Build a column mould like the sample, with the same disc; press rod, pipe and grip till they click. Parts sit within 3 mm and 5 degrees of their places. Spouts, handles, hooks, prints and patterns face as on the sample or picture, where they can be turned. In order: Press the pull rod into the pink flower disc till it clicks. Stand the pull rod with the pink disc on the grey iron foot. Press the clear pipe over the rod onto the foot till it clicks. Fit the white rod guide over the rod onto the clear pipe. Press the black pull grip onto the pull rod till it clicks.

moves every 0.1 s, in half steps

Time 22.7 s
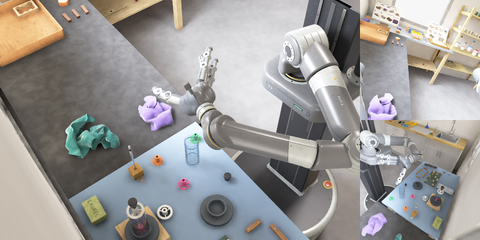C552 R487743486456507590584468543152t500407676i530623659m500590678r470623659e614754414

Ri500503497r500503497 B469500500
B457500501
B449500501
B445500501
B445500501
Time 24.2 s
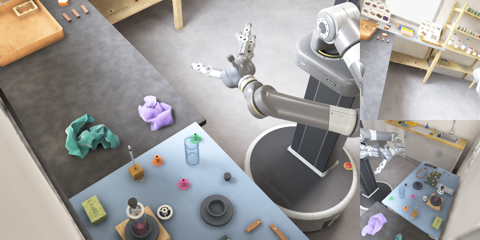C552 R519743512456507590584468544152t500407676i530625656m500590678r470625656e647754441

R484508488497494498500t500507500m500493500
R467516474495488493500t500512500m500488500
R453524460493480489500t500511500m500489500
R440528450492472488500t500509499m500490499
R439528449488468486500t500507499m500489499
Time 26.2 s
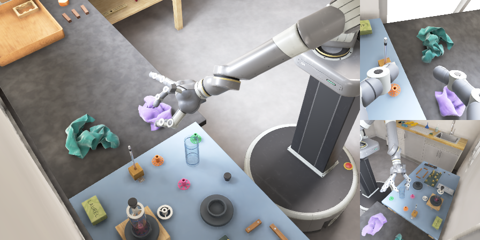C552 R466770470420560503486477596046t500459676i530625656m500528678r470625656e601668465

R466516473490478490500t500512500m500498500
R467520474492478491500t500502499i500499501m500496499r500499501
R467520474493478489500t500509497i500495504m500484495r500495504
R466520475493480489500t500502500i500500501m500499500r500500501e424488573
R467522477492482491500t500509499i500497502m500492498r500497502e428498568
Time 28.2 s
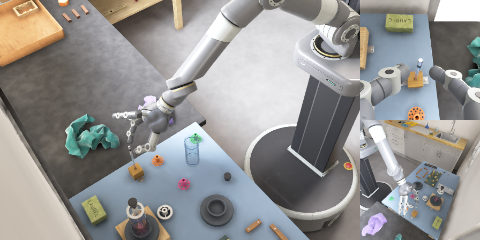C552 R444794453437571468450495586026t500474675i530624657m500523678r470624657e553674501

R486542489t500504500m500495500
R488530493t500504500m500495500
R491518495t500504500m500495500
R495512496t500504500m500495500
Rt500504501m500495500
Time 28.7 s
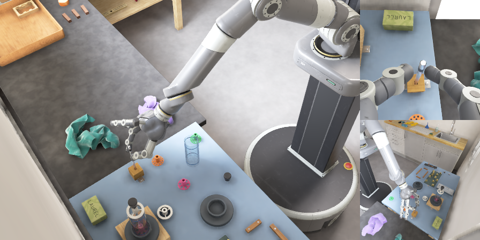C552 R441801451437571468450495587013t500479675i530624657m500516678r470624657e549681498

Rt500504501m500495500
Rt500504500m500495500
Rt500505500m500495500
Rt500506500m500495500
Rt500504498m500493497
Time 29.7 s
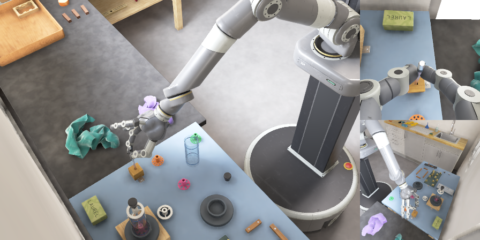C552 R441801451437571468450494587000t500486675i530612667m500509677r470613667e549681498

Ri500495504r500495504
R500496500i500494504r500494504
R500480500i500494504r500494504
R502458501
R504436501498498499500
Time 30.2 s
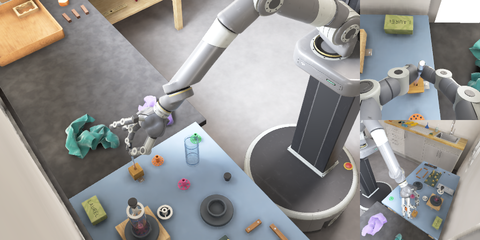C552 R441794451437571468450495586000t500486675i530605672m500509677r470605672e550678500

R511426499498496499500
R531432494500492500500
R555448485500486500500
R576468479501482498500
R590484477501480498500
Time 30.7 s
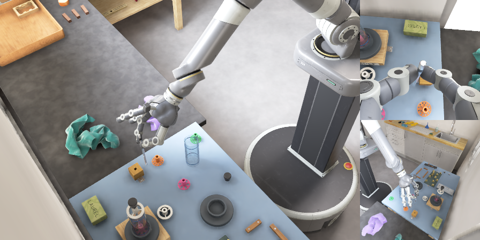C552 R455780448441571461440494580000t500486675i530605672m500509677r470605672e558665511

R597498475498478499500e539466506
R600508475498478499500e537472499
R597520475501480498500e528480494
R587530477501482498500e521488486
R567542484501484498500
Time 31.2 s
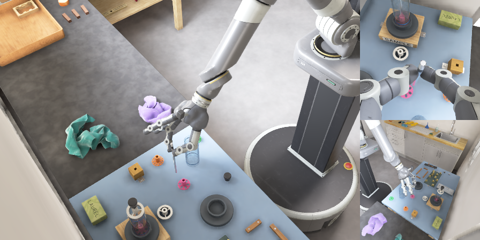C552 R481784441450571451426494567000t500486675i530605672m500509677r470605672e568658508

R544546489498488499500
R522540495498494499500
R506530499
R503516500
hold
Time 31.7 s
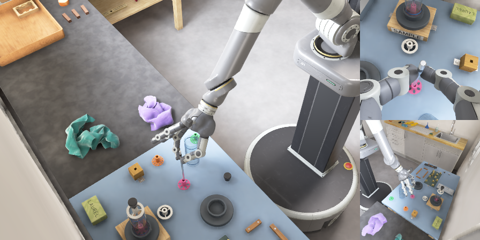C552 R485792440452571449424495564000t500486675i530605672m500509677r470605672e566661504

hold
hold
hold
R501506498502500501500
R501512498502500504500
R501520498
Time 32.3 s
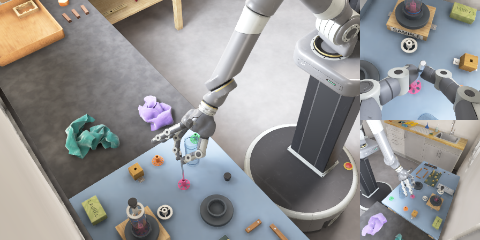C552 R485794440451571449424494565000t500486675i530605672m500509677r470605672e566662502

R501524498502500501500
R500524500
R500524500
R499518502
R499514502
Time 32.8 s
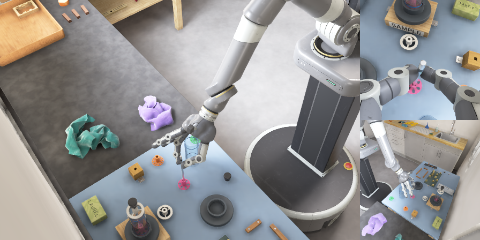C552 R485800439451571450424493564000t500486675i530605672m500509677r470605672e563665499

R500516503
R499518502
R499520502
R499522502
R497510498m500468479
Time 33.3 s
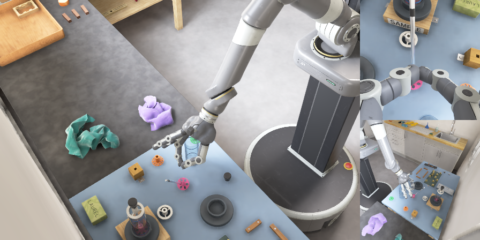C552 R485803440451571450424493564000t500489673i530605672m500504675r470605672e562667497

R501506498t500521489
R502498501t500499503i500520485m500502503r500520485
hold
Rt500501502
Rt500502499m500496498
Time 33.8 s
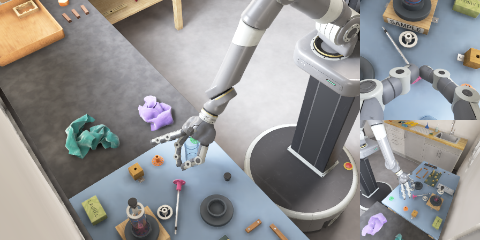C552 R485803440451571450424493564000t500487676i530623659m500508679r470623659e562667497

Rt500513494i500499500m500480490r500499500
R500500497t500516492i500497502m500475486r500497502
R498502493507498498500t500506496i500499501m500488493r500499501
R497506488514494496500t500491499m500509498
R495510481521492493500t500481501i500504497m500522501r500504497
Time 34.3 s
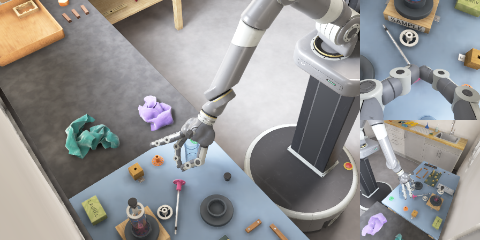C552 R485804438453574452422491562000t500487675i530620662m500507677r470620662e562668497

R492510478527490491500t500482501i500505495m500522502r500505495
R492510478533488491500
R489508481533488491500m500506500
R492508481533488491500t500498500
R494508482533488491500
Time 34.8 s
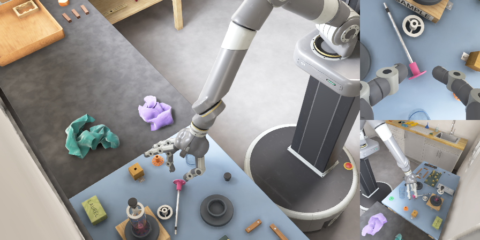C552 R483807433464589472415481549035t500470676i530624657m500528678r470624657e554673501

R495512481533490491500m500499500
R495514483533490491500t500501500
R495514483532488489500
R494514485530488491500
R497514485532488492500
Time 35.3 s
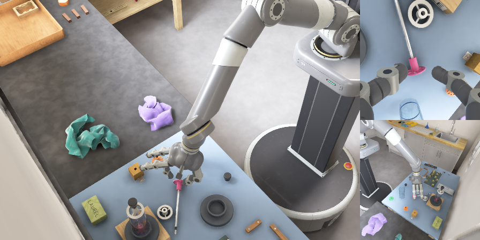C552 R481810429475597497408477532034t500471676i530625657m500527678r470625657e549685492

R497516485533488491500
R496518486533490491500
R497520488533490491500
R497522488532488492500
R499522489531488494500
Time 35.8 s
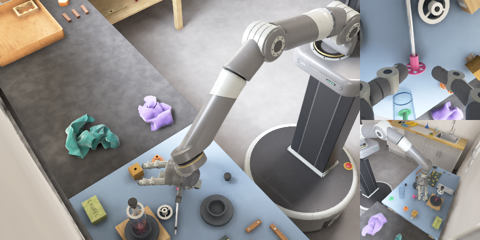C552 R480816425483595525403479515033t500471676i530625657m500527678r470625657e550705475

R498522493528490494500
R499520494522494495500
R500518497512496497500
R500516500506498499500
R500508503
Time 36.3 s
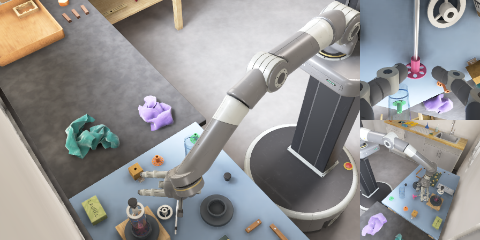C552 R480821424485591539402481506033t500471676i530625657m500527678r470625657e552723466

hold
hold
R500502500
R500512500500498500500t500505500m500495500
R500524500
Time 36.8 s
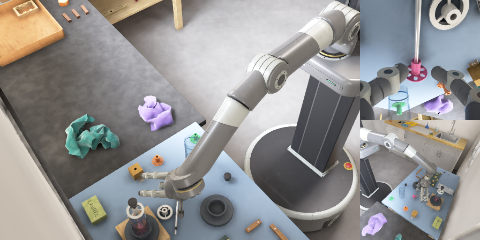C552 R480823424484591540402481505029t500473676i530625657m500525678r470625657e552724466

R500534500t500505500m500495500
R499538502t500505500m500495500
R499534502502500501500t500505500m500495500
R500526500t500505500m500495500
R501516498500500500500t500505500m500495500
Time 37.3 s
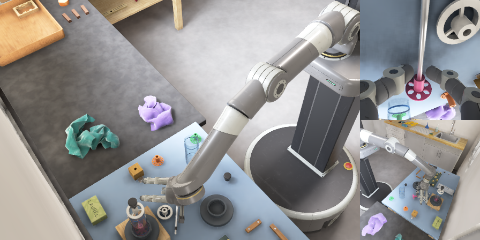C552 R480832425484590540402481505015t500480676i530625657m500518678r470625657e553732465

R498508499t500505500m500495500
Rt500505500m500495500
Rt500504500m500495500
Rt500504500m500495500
Rt500499500m500499500
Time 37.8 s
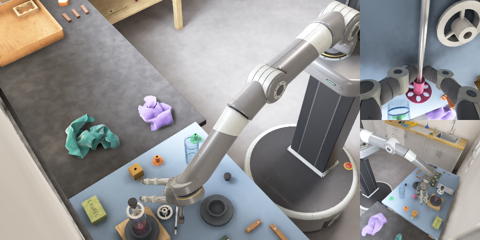C552 R480832424484590540402481505005t500485676i530625657m500513679r470625657e553734465

Rt500509496i500497503m500485493r500497503
Rt500518491i500494505m500471484r500494505
Rt500522489i500493506m500467481r500493506
Rt500516493i500492506m500475487r500492506
Rt500510496i500492506m500483492r500492506
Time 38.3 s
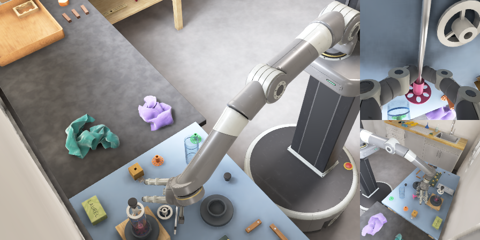C552 R480832424484590540402481505001t500486675i530616663m500511677r470616663e553734465

Ri500492506r500492506
Ri500492505m500483492r500492505
Ri500492505r500492505
R500498500i500492505r500492505
R500488500i500492505r500492505
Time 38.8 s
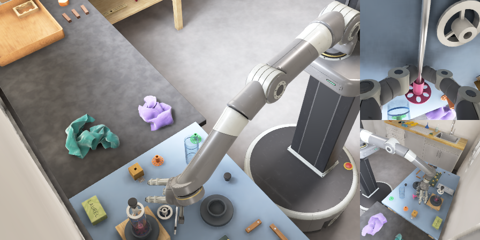C552 R480832424484590540402481505002t500486675i530605671m500511677r470605671e553734465

R500476500i500492504r500492504
R500468500i500493504r500493504
R500466500i500494503r500494503
R502472501
R502480501
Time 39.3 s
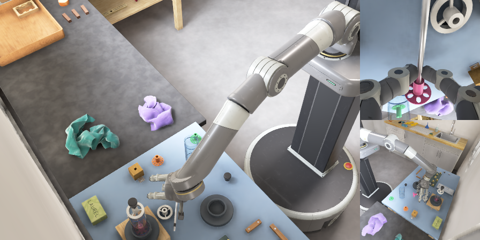C552 R480824424484590540402481505002t500486675i530596676m500511677r470596676e553727465

hold
R500498500
hold
hold
R500486500494500501500e490470515
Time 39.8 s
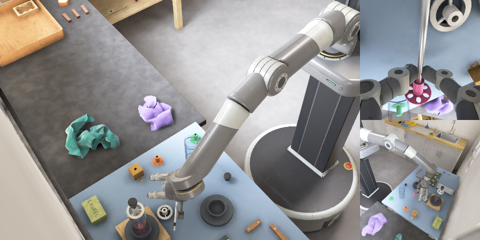C552 R480824424484590540402481505002t500486675i530595676m500511677r470595676e553726465

R502472501489500501500e485436532
R503462502479502504500t500512495m500481491e485406544
R510462500471504505500t500510495m500483492
R517462498465504505500t500513494m500479490
R522466497464504507500t500516493m500476487
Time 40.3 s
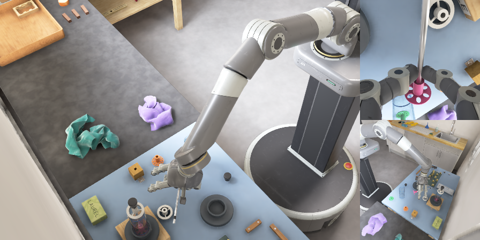C552 R483814424480597517403478512001t500486675i530595676m500511677r470595676e549701478

R527472496464504507500t500518492m500472485
R528478494463502504500t500521490m500468482
R527484496463502504500t500523488m500465479
R525486497464504507500m500463477
R528488494464504507500
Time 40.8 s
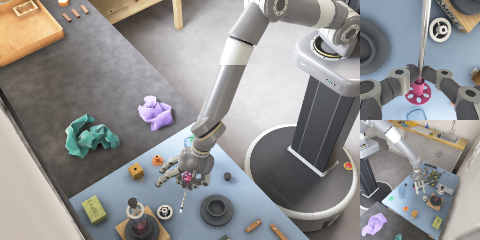C552 R490809421473595484405477523000t500487675i530595676m500511677r470595676e551681494

R528490494462502506500t500523488
R528494494462502506500
R527496496464504507500
R530498491465502505500t500522489i500499500m500465479r500499500
R530498491465502505500t500519490i500498501m500469482r500498501
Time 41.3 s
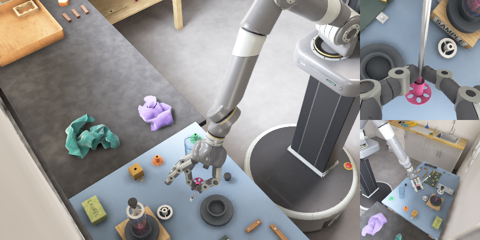C552 R499807419467583454407482533000t500487675i530594677m500511677r470594677e559671496

R526498493465504505500t500514494i500495502m500476488r500495502e533492462
R527496491464504507500t500511496m500481491e513502477
R528500494463502508500t500510496i500499500r500499500e497514485
R530504491463502508500t500514494i500502499m500477489r500502499e483524489
R532506489464504507500t500517492m500474486
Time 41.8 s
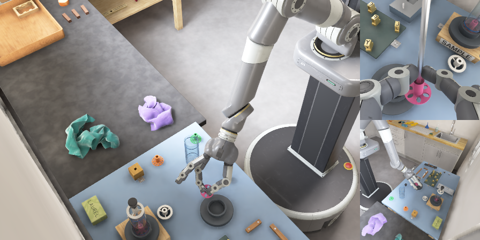C552 R507806416460560431410488541001t500486675i530592677m500511677r470592677e562672489

R533510488464502507500t500519490i500503499m500470483r500503499
R532516489464502507500t500522489m500467480
R532524489464502507500t500524487m500463477
R525528492467502507500t500523488
R516530492472502506500
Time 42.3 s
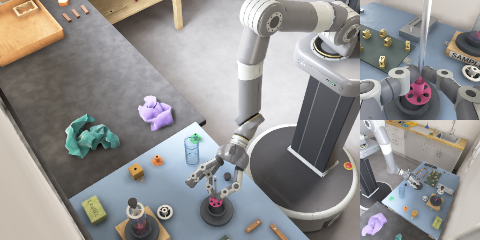C552 R514812414455534417412496547000t500487674i530594677m500511677r470594677e548689490

R508528496481502505500
R504524498489500501500
R501514498t500519490i500499500m500468481r500499500
R500504500497500500500t500514493i500496501m500476487r500496501
Rt500509496m500483492
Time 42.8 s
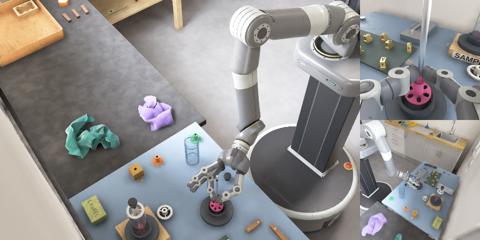C552 R515815413454526415412499547001t500487675i530592677m500511677r470592677e541700491

Ri500499500r500499500
Ri500502500r500502500
R500504500500502500500
R501508498503506500500
R502508497503506500500i500501499r500501499e507502485
R502506497502506501500
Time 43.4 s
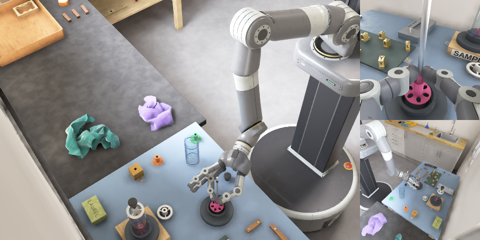C552 R515817413452527417413498550002t500486675i530593677m500511677r470593677e542701490

R501510498
R501514498
R500514500
R500514500
R500516500
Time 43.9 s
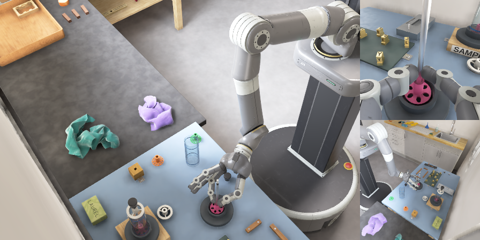C552 R515820413450527418414498551002t500486675i530594676m500511677r470594676e541705489

R500516500
R500510500
hold
Rt500512495m500479490
Rt500515493m500475487
Rt500514494m500477489
Rt500506498m500490496
R502500501t500499500m500501500
Rt500498500m500502500
R500500500t500497500m500503500
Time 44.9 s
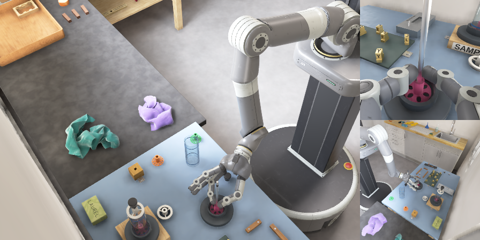C552 R515822413450527418414498551006t500484675i530594676m500513678r470594676e540707488

Rt500496500m500503500
Rt500488500i500513494m500512500r500513494
Rt500487501i500517491m500513500r500517491
Ri500517490m500511500r500517490
Ri500516489r500516489
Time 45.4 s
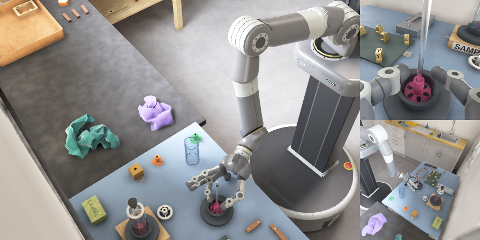C552 R515822413450527418414498551031t500472676i530611667m500526678r470611667e540707488

R500498500i500514490r500514490
R503484505t500490500i500511492m500509500r500511492
R509462515t500482500m500517500
R511436524505502497500t500478500i500502498m500521500r500502498e526420516
R514414534509504495500t500484500e545388521
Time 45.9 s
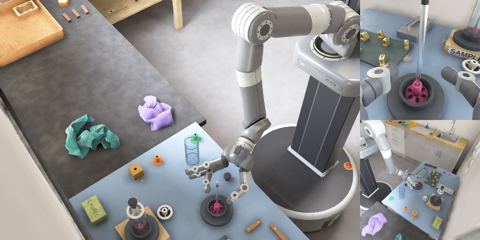C552 R517812417450531419415498552067t500454676i530623659m500545678r470623659e543697491

R510402542512506492500i500502498r500502498e547376553
R504402549514506488500i500503497r500503497e545376587
R494408562517506488500e552382605
R485416570517506488500e564392610
R476430578518506487500e576406594
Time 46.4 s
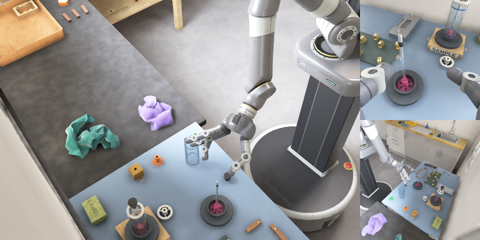C552 R516787433449547428418499558078t500448676i530622659m500550678r470622659e558665513

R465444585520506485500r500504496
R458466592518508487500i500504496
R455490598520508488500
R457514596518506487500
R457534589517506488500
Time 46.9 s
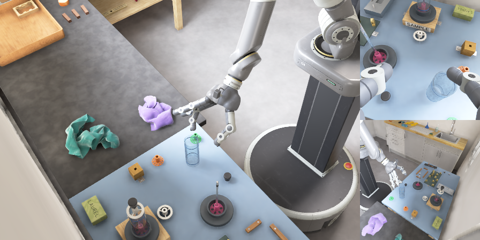C552 R505784459452565441422498563078t500448676i530622659m500550678r470622659e572651529

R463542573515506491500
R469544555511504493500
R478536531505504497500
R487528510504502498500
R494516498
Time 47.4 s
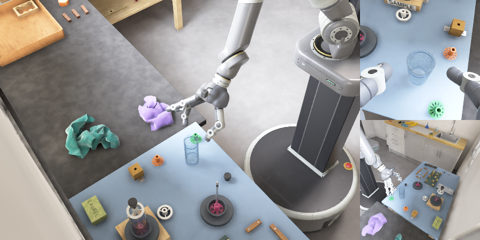C552 R499795470453571447424498565078t500448676i530622659m500550678r470622659e565656534

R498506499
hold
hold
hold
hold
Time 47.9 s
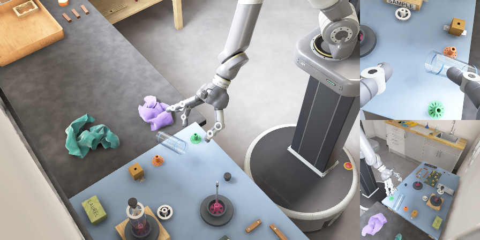C552 R499795470453571448424497565078t500448676i530622659m500550678r470622659e564657533

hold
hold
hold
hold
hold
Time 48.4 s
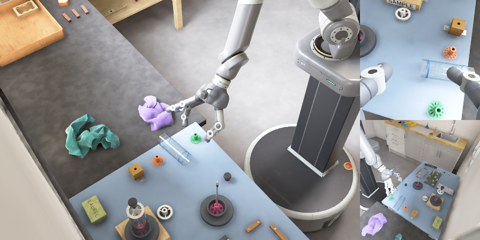C552 R499795470453571448424497565078t500448676i530622659m500550678r470622659e564657533

R493502502499506494500
R485502503500512490500
R477504507501518483500
R474506510500522477500
R474506510502526476500
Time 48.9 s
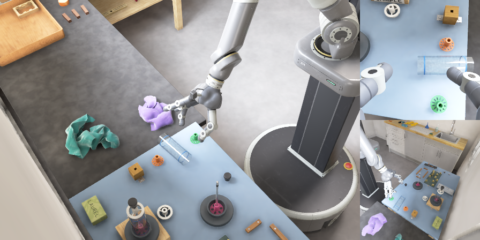C552 R494796472457578455435508576078t500448676i530622659m500550678r470622659e563658535

R474506510503526474500
R477506507503526474500
R477506510503526474500
R477506507502526476500
R478506505502526476500
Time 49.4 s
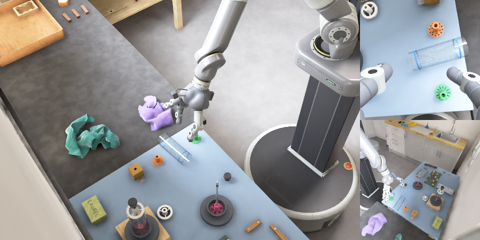C552 R487798474467588466461520590078t500448676i530622659m500550678r470622659e559661538

R479506507503526474500
R478506508503526474500
R479508507502526476500
R479508507502526476500e474526497
R479506507503526474500e474528497
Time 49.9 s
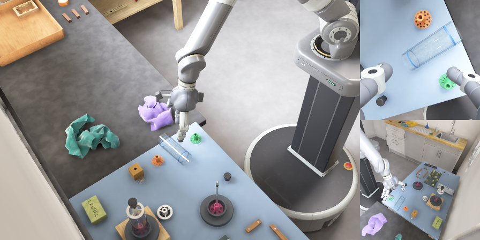C552 R482801476483595474491525596078t500448676i530622659m500550678r470622659e553667537

R478506508503526474500
R479508507502526476500
R479510507502526476500
R481510508503526474500
R481510508503526474500
